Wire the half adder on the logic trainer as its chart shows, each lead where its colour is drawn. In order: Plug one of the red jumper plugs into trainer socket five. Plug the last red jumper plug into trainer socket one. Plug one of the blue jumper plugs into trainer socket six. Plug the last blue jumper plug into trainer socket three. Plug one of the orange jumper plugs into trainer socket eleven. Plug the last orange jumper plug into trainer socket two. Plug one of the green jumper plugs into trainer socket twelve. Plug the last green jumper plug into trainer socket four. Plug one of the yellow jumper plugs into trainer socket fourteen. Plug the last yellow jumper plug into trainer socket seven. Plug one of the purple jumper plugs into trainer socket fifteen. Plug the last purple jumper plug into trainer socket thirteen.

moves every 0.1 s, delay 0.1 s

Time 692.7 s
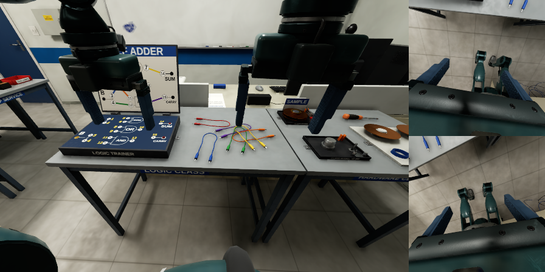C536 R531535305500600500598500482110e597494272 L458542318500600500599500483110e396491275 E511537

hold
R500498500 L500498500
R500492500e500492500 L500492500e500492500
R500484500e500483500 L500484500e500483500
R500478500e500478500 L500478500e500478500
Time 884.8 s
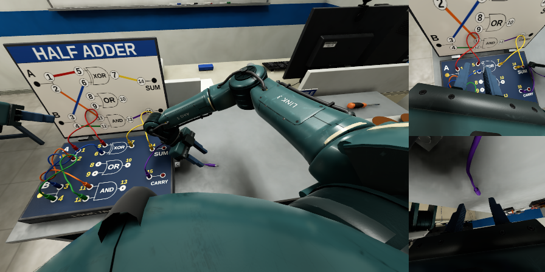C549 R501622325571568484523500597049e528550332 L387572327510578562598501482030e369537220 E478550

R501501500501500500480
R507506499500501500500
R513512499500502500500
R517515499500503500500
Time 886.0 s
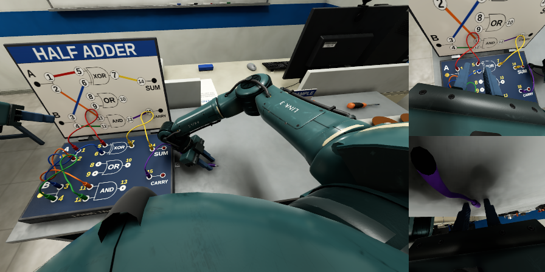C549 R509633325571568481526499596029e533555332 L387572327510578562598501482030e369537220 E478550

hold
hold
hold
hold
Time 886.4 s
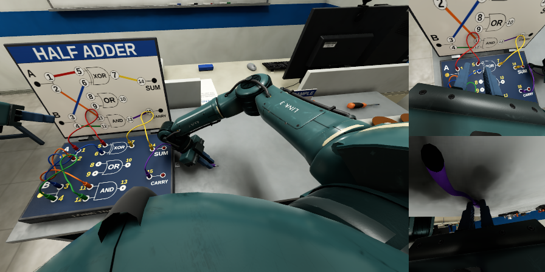C549 R509633325571568481526500596011e533555332 L387572327510578562598501482030e369537220 E478550

hold
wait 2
R499489499501499504500
R496473498503499509500
R492460497504500514500
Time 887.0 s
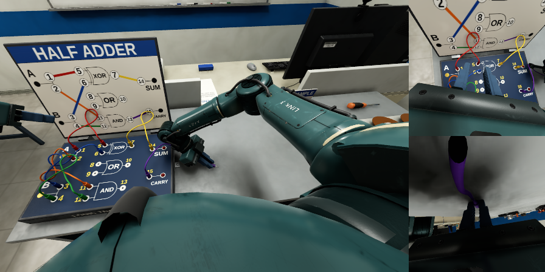C549 R509629324568571483526499597010e537550334 L387572327511578561598501482030e369537220 E478550

R487456494504500518500
R480457492505499520500
R475462491505499521500
R468468489505499522500e514478501
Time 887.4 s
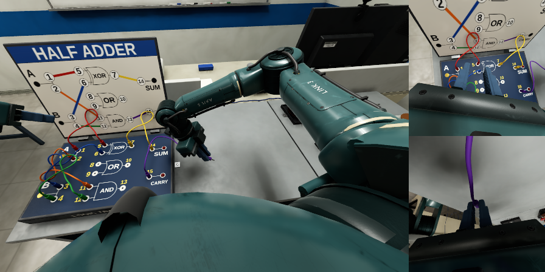C549 R500609321542590490525499597010e548538337 L387572327511578562598501482030e369537220 E478550

R464473487505499523500
R460476486505499523500
R459478486506499523500
R459480485505499523500
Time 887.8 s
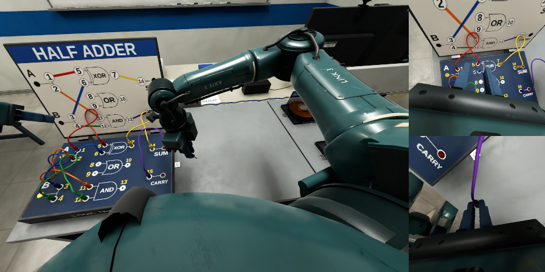C549 R485599316513599497523500597010e549532336 L387572327510578562598501482030e369537220 E478550

R458481485505501523500
R457487485506505522500
R455493484506509521500
R454502483506514519500
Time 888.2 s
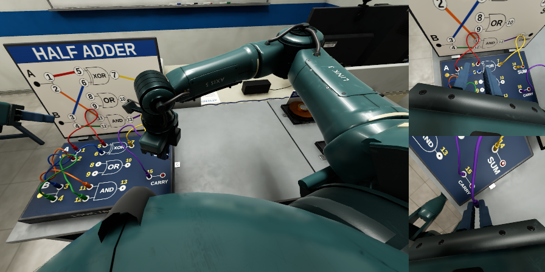C549 R467593309479598507528499596010e544533336 L387572327510578562598501482030e369537220 E478550

R454510483506518517500
R454516484507520515500
R455521485508522514500
R459527486510524514500
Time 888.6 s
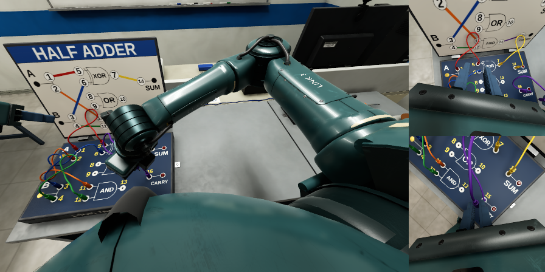C549 R446597302460588525553500585010e524539331 L387572327510578561598501482030e369537220 E478550

R465532488512525513500
R475529492511520511500
R485522495508514507500
R495512499504507503500
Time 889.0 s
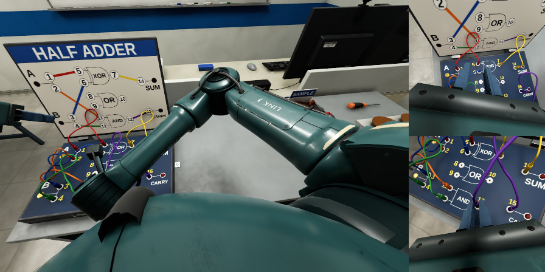C549 R433609297457575551577500564010e506550320 L387572327510578562598501482030e369537220 E478550

hold
R501501501
hold
R500501500500501500500
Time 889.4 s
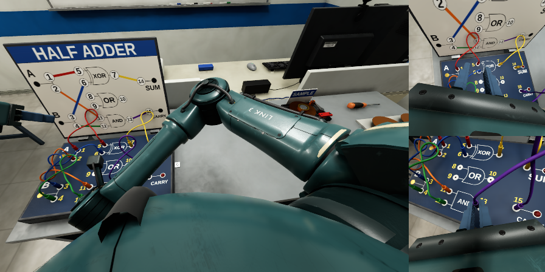C549 R432611297458573554579500561010e505551319 L387572327510578562598501482030e369537220 E478550

R500500500
hold
hold
hold
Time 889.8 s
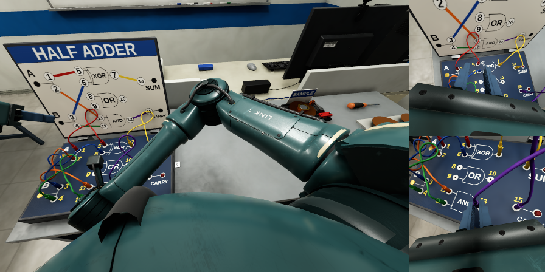C549 R432611297459573554580501560010e505551319 L387572327510578562598501482030e369537220 E478550

R501504501
R502510502
R502514502
R501514501
R501513500
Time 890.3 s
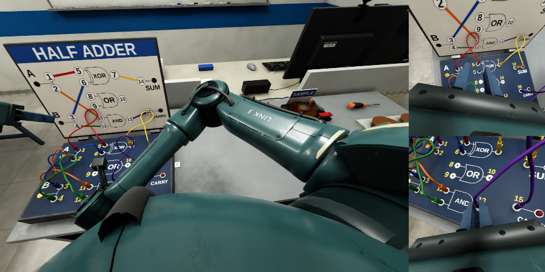C549 R433616297459573554580500560010e505553319 L387572327510578562598501482030e369537220 E478550

R500509500
R500508500
R500507500
R500507500
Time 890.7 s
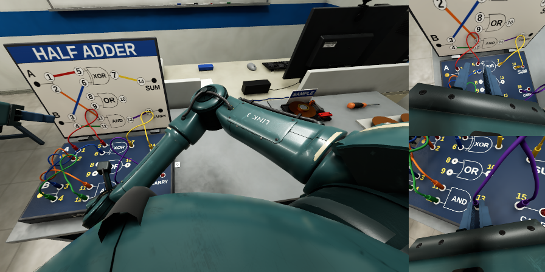C549 R433619297458573554580500560010e505555318 L387572327510578562598501482030e369537220 E478550

R501508500
R501509500
R502510500
R502509500
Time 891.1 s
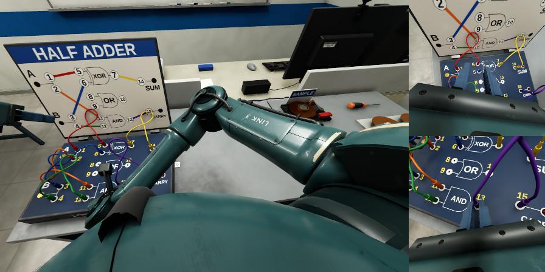C549 R433620297458572555580501560010e505556318 L387572327510578562598501482030e369537220 E478550

R503509500
R503510500
R503511500
R503512500
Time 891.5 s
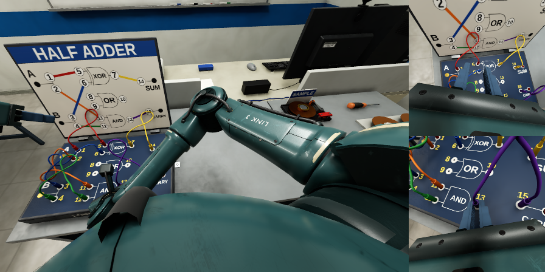C549 R433620297457571555580501561010e505556318 L387572327510578562598501482030e369537220 E478550

hold
hold
R501507500
R499503501
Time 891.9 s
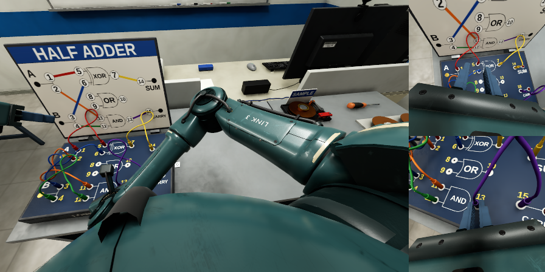C549 R433620297458572555580501560010e505556318 L387572327510578562598501482030e369537220 E478550

R498499501
R498497501
hold
hold
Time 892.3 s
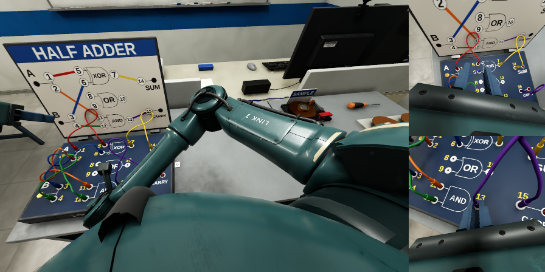C549 R432620297459574554580500560010e505555318 L387572327510578562598501482030e369537220 E478550

hold
R499498500501500501520
R500500500
R501502500 L500501500
R501501499
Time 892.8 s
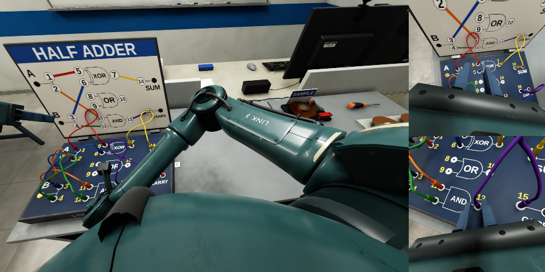C549 R432620297459573554580500560029e505555318 L387572327510578562598501482030e369537220 E478550

R502495498
R503489495
R505484494
R506481493499499500500 L499500500
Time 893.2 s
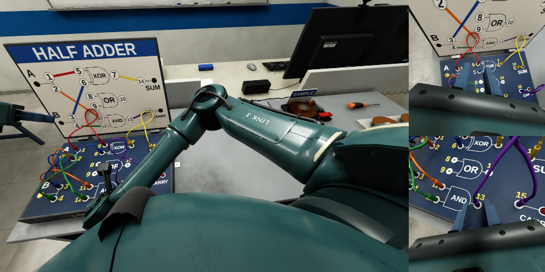C549 R434617296459573554580500560030e505553319 L387572327510578562598501482030e369537220 E478550

R505479495499499499500 L498500499
R504477496499499498539 L495500499
R504469497498497498500e506487507 L491500498
R506459499496496497500 L487500496
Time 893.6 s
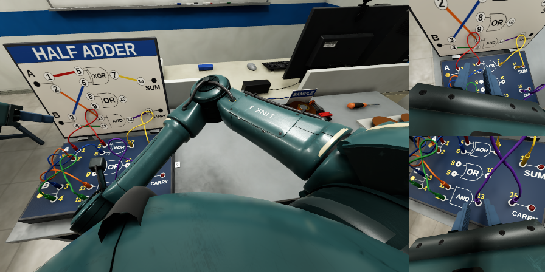C549 R436604294459575551578500563042e507547321 L385572326511578562598501482030e369537219 E478550

R510455501494495495500 L483500495
R514453503494493494500 L479500495
R521457505493492493500 L474500494
R528462507492491492500 L470500493
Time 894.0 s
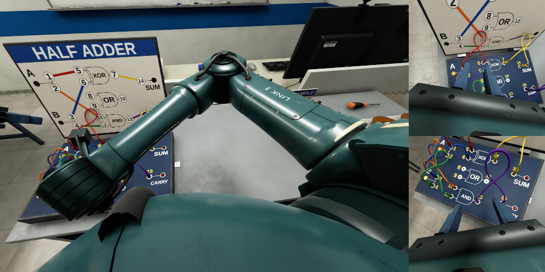C549 R441586294460582541572500569069e515536328 L378572324511578562598501482030e369538216 E478550

R536471510491490490500e541489518 L467500492
R543481512491489489500e545496516 L465500492
R546492513491490488500 L465500492
R548499514492490488500 L466500492
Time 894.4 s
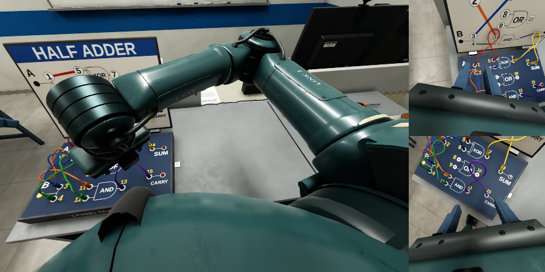C549 R460575300470593522559500580069e534532334 L361572320511578561598500482030e369538213 E478550

R548503514492490488500 L467500492
R548505514493490488500 L468500492e499497501
R549503514493490488500 L466501492
R547499513494490488500 L467500492
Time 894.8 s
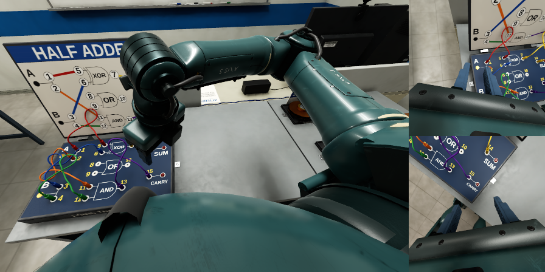C549 R479576305482598510548500588069e555535337 L348572316511578561598500482030e369538213 E478550

R537497511495492489500 L473500494
R525496508497495492500 L481500496
R512497504499497496500 L490501498
L497500499
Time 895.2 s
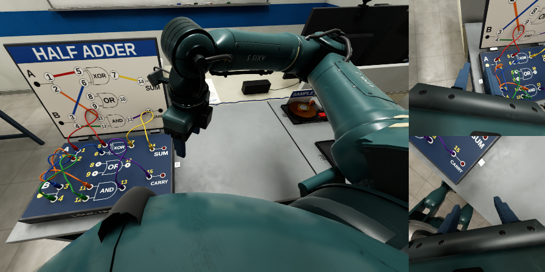C549 R493574309495600502537500593069e564534336 L338572313511578561598500482030e369538215 E478550

hold
R500501501
L500500500500500499500
hold
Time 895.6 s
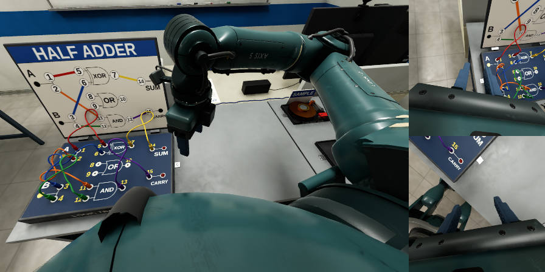C549 R493574309495600502537500593069e564534336 L338572313511578561598500482030e369538215 E478550

hold
hold
hold
hold
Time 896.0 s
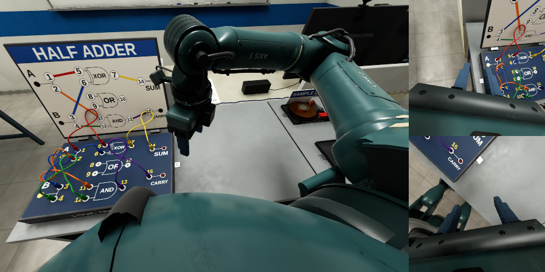C549 R493574309495600502538500593069e564534336 L338572313511578561598500482030e369538215 E478550

hold
hold
hold
hold
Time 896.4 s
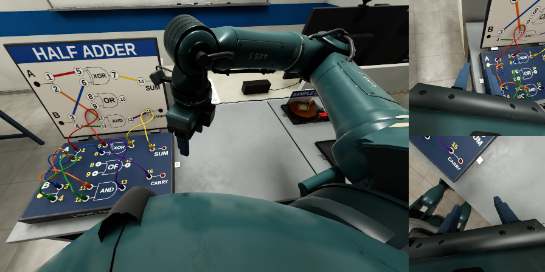C549 R493574309495600502537500593069e564534336 L338572313511578561598500482030e369538215 E478550

done
